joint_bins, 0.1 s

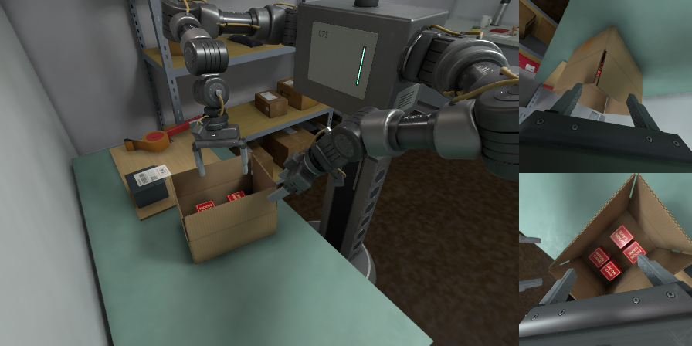R joints 100 15 -102 102 -64 3 -50, 517 -30 234, 8 25 -97, 74 -66 -10, 110. L joints 101 38 -124 136 -24 -29 -71, 428 97 215, 30 -58 -76, 86 51 -6, 80. Torso joints 830. Base. Camera 797 509 695, -47 -63 -62, -79 61 -2

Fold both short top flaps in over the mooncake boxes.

127 128 129 119 123 131 147 255 143 100 124 132 113 127 181 186 128 128 128 128
